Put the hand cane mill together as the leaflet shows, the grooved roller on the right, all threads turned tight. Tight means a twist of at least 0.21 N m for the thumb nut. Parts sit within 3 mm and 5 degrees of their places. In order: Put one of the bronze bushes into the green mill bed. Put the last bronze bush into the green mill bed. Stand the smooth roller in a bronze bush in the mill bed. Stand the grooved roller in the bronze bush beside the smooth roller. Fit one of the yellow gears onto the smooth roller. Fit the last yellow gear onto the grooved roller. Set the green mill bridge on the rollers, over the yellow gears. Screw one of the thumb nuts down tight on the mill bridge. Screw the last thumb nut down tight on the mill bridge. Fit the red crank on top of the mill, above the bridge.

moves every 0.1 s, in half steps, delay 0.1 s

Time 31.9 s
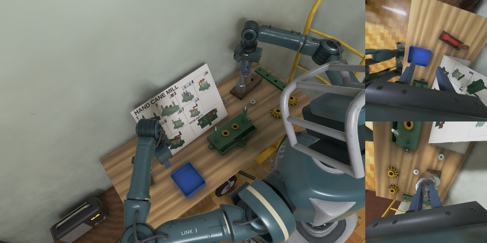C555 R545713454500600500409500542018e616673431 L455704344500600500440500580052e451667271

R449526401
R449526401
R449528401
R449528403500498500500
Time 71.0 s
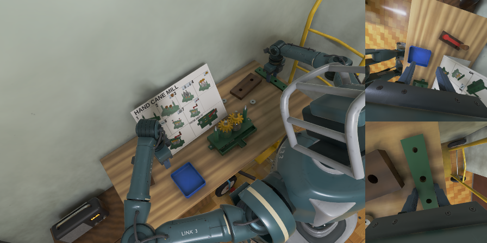C555 R589765489500600500581500558040e632693429 L455704344500600500440500580052e451667271

R494464495500496500500e508478503
R487442489500492500500
R478420478500488500500
R469408469500482502500
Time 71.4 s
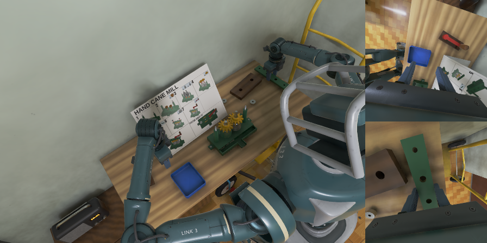C555 R588759487500600500580500560040e634690429 L455704344500600500440500580052e451667271

R465400464500478502500
R462398458500474500500
R458400456500474500500e500460504
R454404453500472500500e494462503
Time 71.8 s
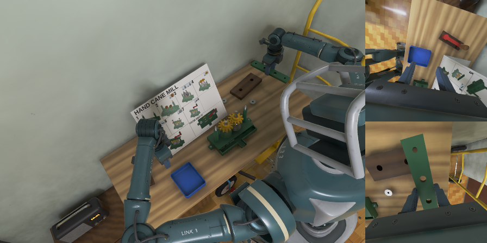C555 R582740480500600500569500572040e637683429 L455704344500600500440500580052e451667271

R449418447498468500500e487472505
R444436440498464500500e480476504
R434460431500458500500e478484504
R429478423500454500500e471494505
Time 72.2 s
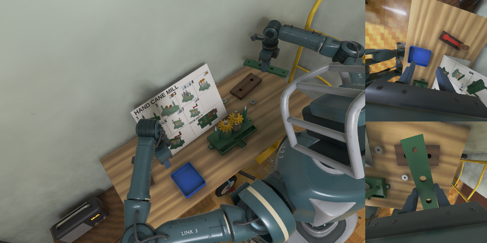C555 R571723469500600500551500586040e635677430 L455704344500600500440500580052e451667271

R424490418500450500500e461500506
R422492418500450502500e457500506
R424496416498450500500e447498505
R424496416498450500500e445494503
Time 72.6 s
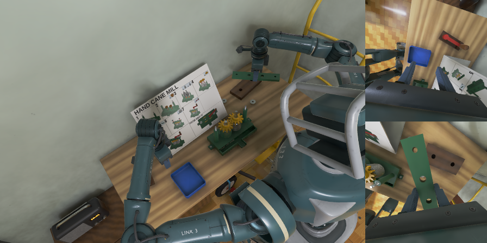C555 R556721452500600500517500598040e627676431 L455704344500600500440500580052e451667271

R422496416500448500500
R422494416500448502500
R422494416500450502500
R424496418500452500500
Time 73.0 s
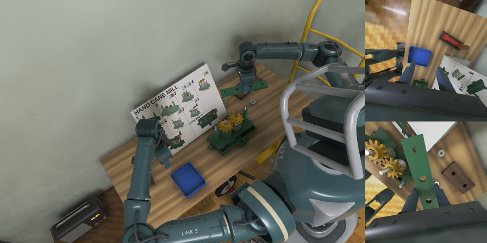C555 R539720434500600500479500598040e614676431 L455704344500600500440500580052e451667271

R431496425500456500500
R442496436500462500500e441492486
R460496456500472500500
R475494471500482500500
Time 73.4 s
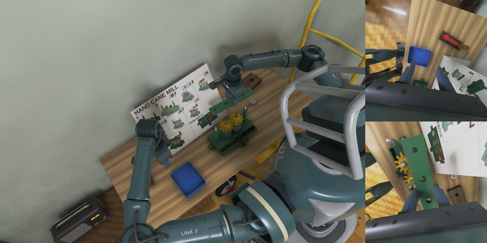C555 R525721418500600500448500586040e599676428 L455704344500600500440500580052e451667271

R487496487
R496496496500498502500
hold
hold
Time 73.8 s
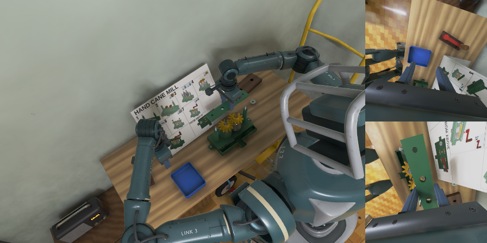C555 R521721414500600500442500581040e595675427 L455705344500600500440500580052e451667271

hold
hold
R503496488
R506498475
R510500459
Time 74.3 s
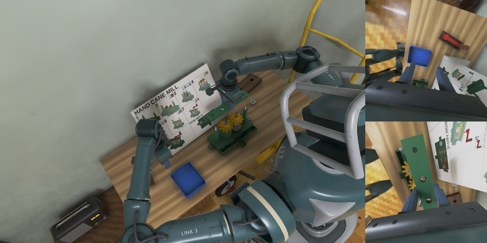C555 R522721413500600500442500581040e595675427 L455704344500600500440500580052e451667271

R512502455
R509508465
R506514480
R503520492
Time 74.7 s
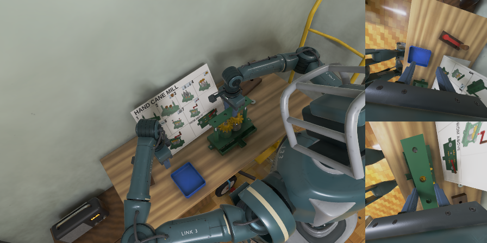C555 R524722405500600500442500581040e595677427 L455704344500600500440500580052e451667271

R500522498
R500522500
R500520500
R502516500
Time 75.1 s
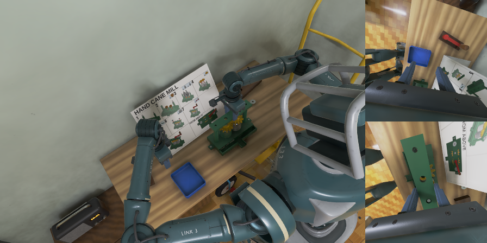C555 R524728404500600500442500581040e595679427 L455704344500600500440500580052e451667271

R500510498
hold
hold
hold
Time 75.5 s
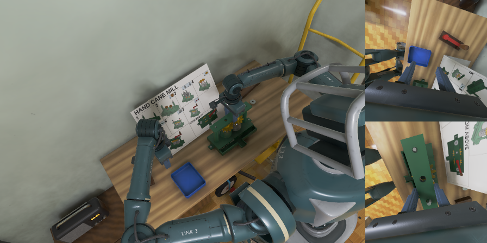C555 R524730404500600501442500581040e595681427 L455704344500600500440500580052e451667271

R500498500
R500494500
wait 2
R500498500
R500500500
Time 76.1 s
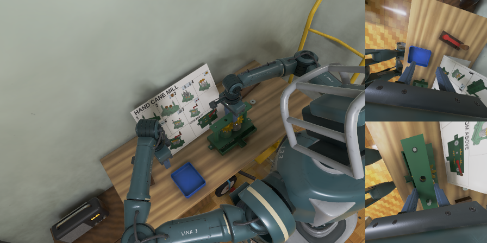C555 R524730404500600500442500581040e596681427 L455704344500600500440500580052e451667271

R500500500
hold
hold
R500500498
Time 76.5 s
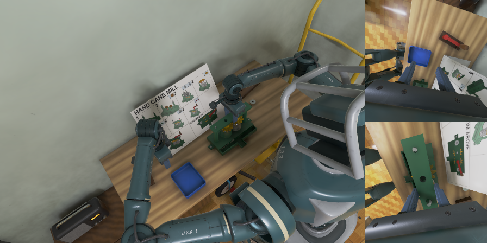C555 R524731404500600500442500581040e596681427 L455704344500600500440500580052e451667271

R500502498e500498500
R502506500e500500500
R500506500
R500508500
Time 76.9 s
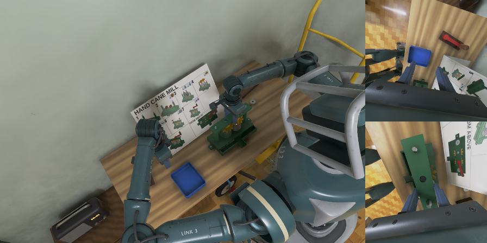C555 R524732404500600500442500581040e596681427 L455705344500600500440500580052e451667271

R500504500
R502500500
hold
hold
R500502500500500500513
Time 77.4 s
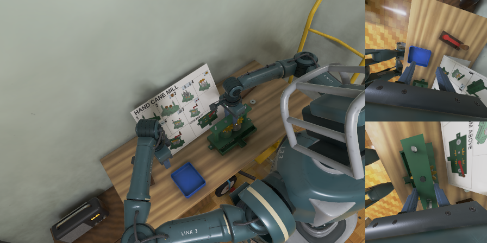C555 R524734404500600500442500581040e596682427 L455704344500600500440500580052e451667271

hold
hold
hold
R500496498
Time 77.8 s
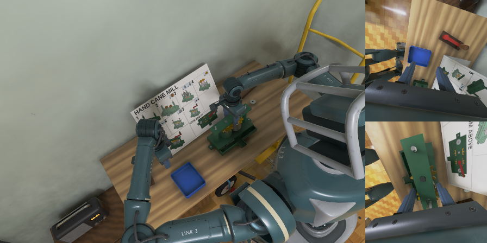C555 R524734404499600500442500581053e596682427 L455704344500600500440500580052e451667271

R500490498
R500478500
R502464502
R505456509
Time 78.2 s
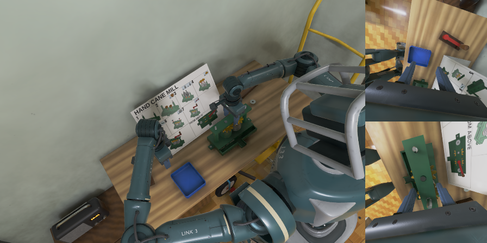C555 R524732404500600500442500581053e596681427 L455704344500600500440500580052e451667271

R514456519500496500500
R529464537500492498500e531476507
R543476556500490498500e553484513
R554492570500488500500e565496514
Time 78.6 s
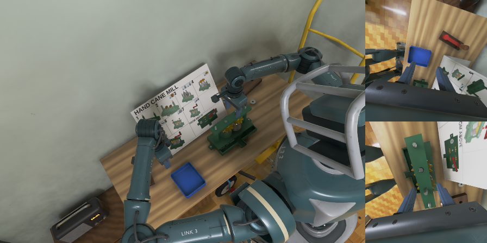C555 R527723408500600500439500579053e599677429 L455704344500600500440500580052e451667271

R559506576500486500500e571506513
R559520576500484500500e567510509
R557534572500486500500e560514504
R552550565500488500500
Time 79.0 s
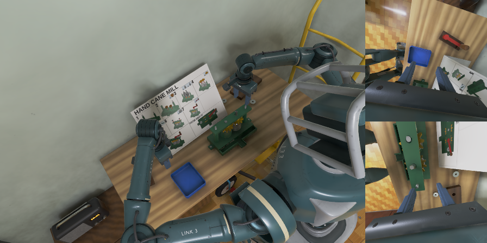C555 R539723424500600500431500573053e614677431 L455705344500600500440500580052e451667271

R546566561500488500500
R545578557500490498500
R545580557500490498500
R541576552500490500500
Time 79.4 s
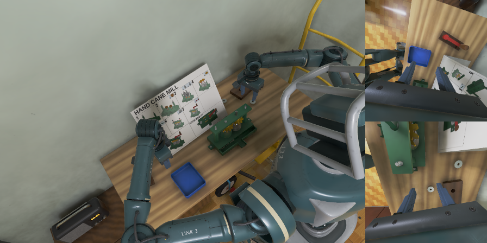C555 R549737437500600500425500567053e624683431 L455704344500600500440500580052e451667271

R536568546502490500500
R529552535502494500500
R520534524500496500500
R511518515
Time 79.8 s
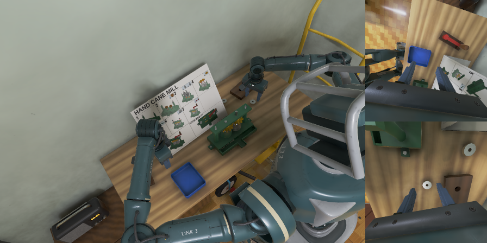C555 R557751447500600500421500562053e630689430 L455704344500600500440500580052e451667271

R503508506
hold
hold
R500498498
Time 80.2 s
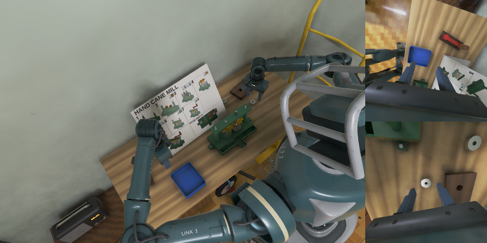C555 R558754449500600500421500561053e630690430 L455704344500600500440500580052e451667271

hold
hold
R498512500
R498526500
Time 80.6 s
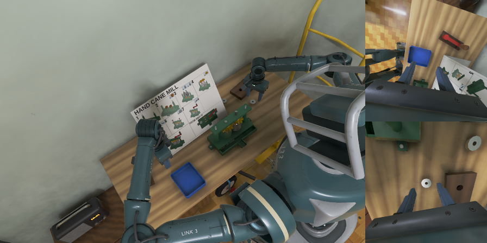C555 R558753449500600500421500561053e630689430 L455704344500600500440500580052e451667271

R500542500500498500500
R500548500e492512499
R500540500
R498524500
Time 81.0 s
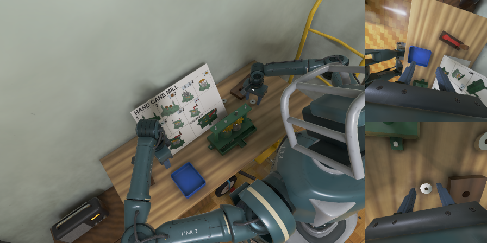C555 R558762449500600500420500560053e629692429 L455704344500600500440500580052e451667271

hold
R500504500
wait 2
R500498500500500500460
R500498500500500500460
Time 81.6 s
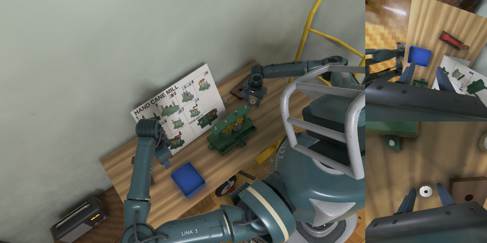C555 R558764449500600500420500560053e629693429 L455704344500600500440500580052e451667271

R500500500500500500460
R500500500500500500460
R500500500500500500466
hold
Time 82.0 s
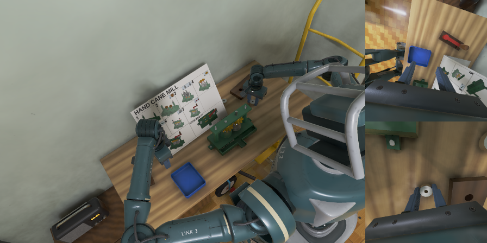C555 R558764449500600500420500560030e629693429 L455704344500600500440500580052e451667271

hold
R500494500
R498484498
R495470493500494500500
R487456487500486500500
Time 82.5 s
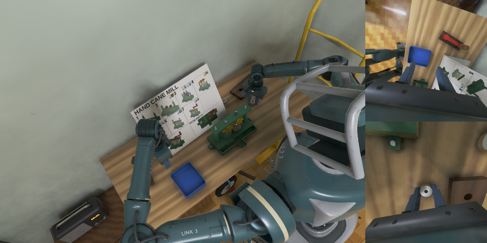C555 R558763449500600500420500560029e629693429 L455704344500600500440500580052e451667271

R478440478500476500500
R469428467500464500500
R460420458500454500500
R456418454500450500500
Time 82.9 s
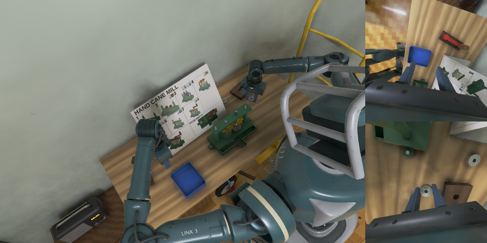C555 R553751444500600500411500546029e627688430 L455704344500600500440500580052e451667271

R454416451498448500500e459460506
R453418449498448500500
R453424447500446500500
R451434445500444500500
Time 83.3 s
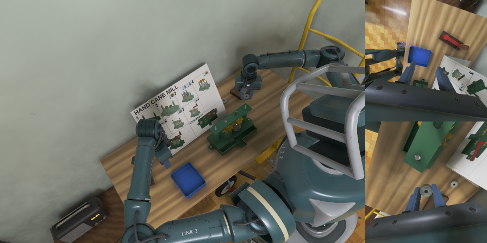C555 R544733434500600500400500509029e619681431 L455704344500600500440500580052e451667271

R447450443500440500500
R444466440500436500500
R442484438500434500500
R440494436500432500500
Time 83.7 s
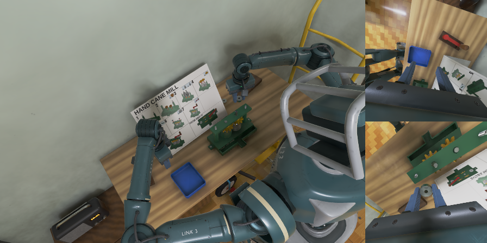C555 R533722421500600500406500465029e607676430 L455704344500600500440500580052e451667271

R440500434498430500500e433496483
R440502432498430500500e432494479 Le500498500
R438504432500430502500e434498476
R440506434500430500500e434504472
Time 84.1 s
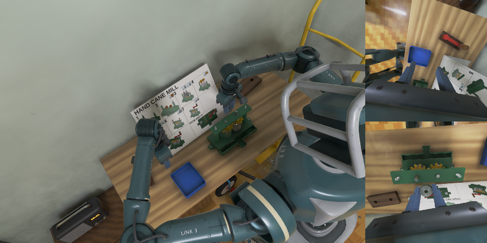C555 R521721407500600500435500424029e593675427 L455704344500600500440500580052e451666271

R445500442500436500500e439500470
R455504449500446500500e447498471
R467504465500462502500
R478500478500476502500
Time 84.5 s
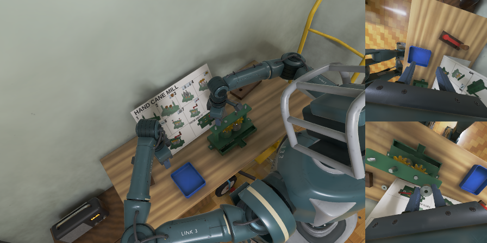C555 R509723394501600500477500403029e579675420 L455705344500600500440500580052e451667271

R491498489500488502500
R498500496
hold
hold
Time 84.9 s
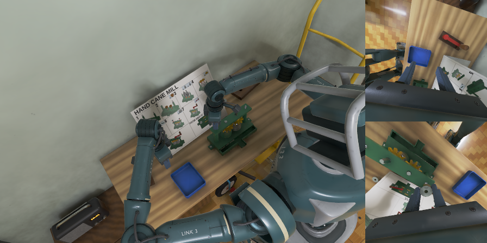C555 R507723391500600500488500401029e577675418 L455704344500600500440500580052e451667271

hold
R500502500
R498508502
R498514502
R500518500
R500520500
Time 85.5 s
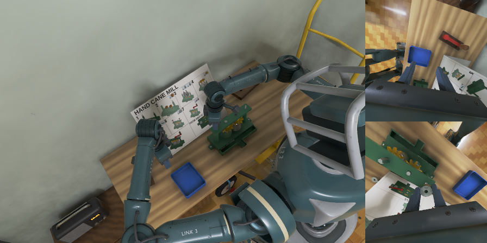C555 R506724391500600500488500401029e576676418 L455704344500600500440500580052e451667271

R500522500
R500518500
R500512500500508500500
R500506500500544500500
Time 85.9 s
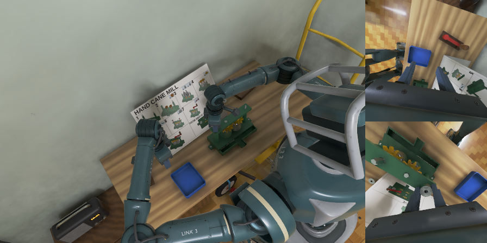C555 R506729391500600500488500401029e577679418 L455704344500600500440500580052e451667271

R500504500500582500500
R500504500500604500500e500498500
R500504500500608500500
R500504500500608500500
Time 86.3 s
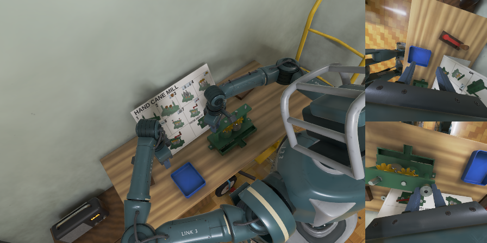C555 R506729391500600500442500419029e576679418 L455704344500600500440500580052e451667271

R500504500500608500500
R500504500500608500500e500502500
R500504500500610500500
R500504500500610500500
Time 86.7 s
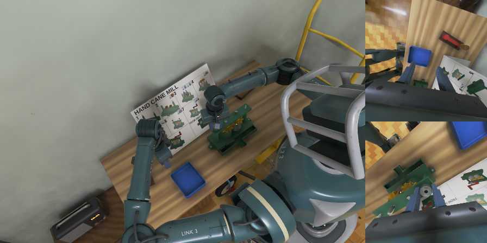C555 R506729391500600500404500474029e576679418 L455704344500600500440500580052e451667271

R500504500500608500500
R500504500500608500500e500502500
R500504500500608500500
R500504500500608500500
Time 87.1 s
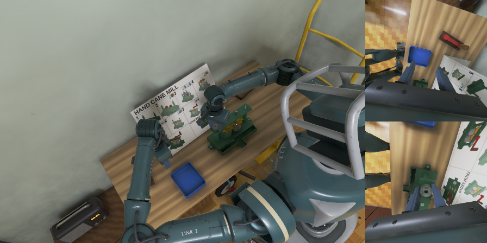C555 R506729391500600500419500558029e576680418 L455704344500600500440500580052e451667271

R500504500500608500500e500502500
R500504500500608500500
R500504500502608500500
R500504500502608500500e500502500
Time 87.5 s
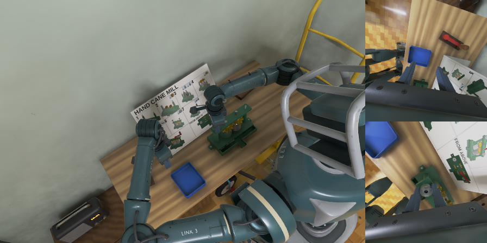C555 R506729391500600500483500599029e576680418 L455704344500600500440500580052e451667271

R500504500500608500500
R500504500500608500500
R500504500500608500500e500502500
R500504500500610500500
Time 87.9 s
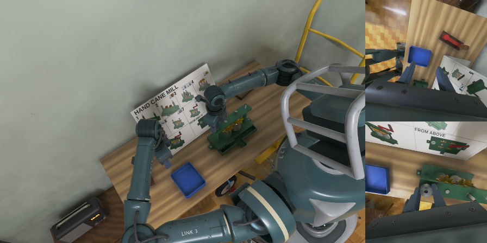C555 R506729391500600500550500587029e576681418 L455704344500600500440500580052e451667271

R500504500500610500500
R500504500500608500500
R500504500500608500500e500502500
R500504500502608500500
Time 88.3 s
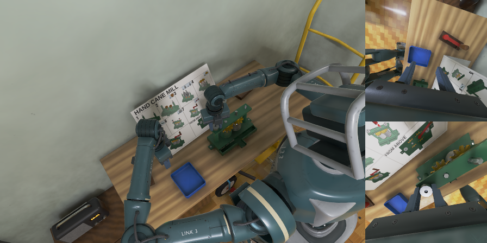C555 R506729391500600500599500516029e576682418 L455704344500600500440500580052e451667271

R500504500500608500500
R500504500500608500500
R500504500500600500500e500502500
R500504500500564500500
